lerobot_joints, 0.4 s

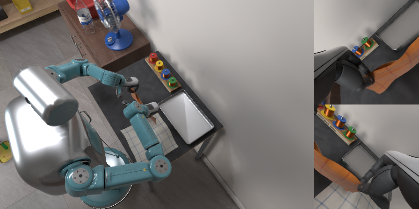R joints 74 19 -84 113 34 -92 82, 455 -7 142, 0 0 -100, 99 12 0, 0, tips 14 33 124, 18 46 124, 7 45 63. L joints 40 38 -46 133 21 -104 64, 430 177 140, 0 0 -100, -99 -12 0, 0, tips 16 -39 123, 17 -54 124, 7 -45 63. Torso joints 324. Base. Camera 260 -483 1250, 20 41 -89, 89 -46 -2
{"right_j1.pos": 74.5, "right_j2.pos": 19.4, "right_j3.pos": -84.1, "right_j4.pos": 113.2, "right_j5.pos": 33.5, "right_j6.pos": -91.7, "right_j7.pos": 81.7, "right_grip.pos": 0, "right_thumb_x.pos": 14.3, "right_thumb_y.pos": 33.1, "right_thumb_z.pos": 124.1, "right_index_x.pos": 17.5, "right_index_y.pos": 45.7, "right_index_z.pos": 123.8, "right_middle_x.pos": 6.6, "right_middle_y.pos": 44.8, "right_middle_z.pos": 62.9, "left_j1.pos": 39.7, "left_j2.pos": 38.3, "left_j3.pos": -46.4, "left_j4.pos": 132.9, "left_j5.pos": 20.9, "left_j6.pos": -103.6, "left_j7.pos": 63.6, "left_grip.pos": 0, "left_thumb_x.pos": 16.3, "left_thumb_y.pos": -39.4, "left_thumb_z.pos": 122.5, "left_index_x.pos": 17.3, "left_index_y.pos": -54.5, "left_index_z.pos": 123.6, "left_middle_x.pos": 6.9, "left_middle_y.pos": -44.9, "left_middle_z.pos": 62.8, "t1.pos": 323.5, "forward.pos": 0.0, "left.pos": 0.0, "turn_left.pos": 0.0}

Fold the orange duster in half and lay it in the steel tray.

{"right_j1.pos": 73.5, "right_j2.pos": 36.9, "right_j3.pos": -80.1, "right_j4.pos": 117.8, "right_j5.pos": 37.0, "right_j6.pos": -82.4, "right_j7.pos": 71.9, "right_grip.pos": 0, "right_thumb_x.pos": 16.6, "right_thumb_y.pos": 52.1, "right_thumb_z.pos": 117.8, "right_index_x.pos": 21.0, "right_index_y.pos": 29.5, "right_index_z.pos": 115.4, "right_middle_x.pos": 6.6, "right_middle_y.pos": 44.6, "right_middle_z.pos": 62.6, "left_j1.pos": 48.5, "left_j2.pos": 19.7, "left_j3.pos": -55.3, "left_j4.pos": 119.4, "left_j5.pos": 14.1, "left_j6.pos": -109.3, "left_j7.pos": 66.0, "left_grip.pos": 0, "left_thumb_x.pos": 17.1, "left_thumb_y.pos": -52.3, "left_thumb_z.pos": 117.5, "left_index_x.pos": 19.0, "left_index_y.pos": -42.5, "left_index_z.pos": 118.6, "left_middle_x.pos": 6.9, "left_middle_y.pos": -44.7, "left_middle_z.pos": 63.4, "t1.pos": 323.3, "forward.pos": 0.0, "left.pos": 0.0, "turn_left.pos": 0.0}
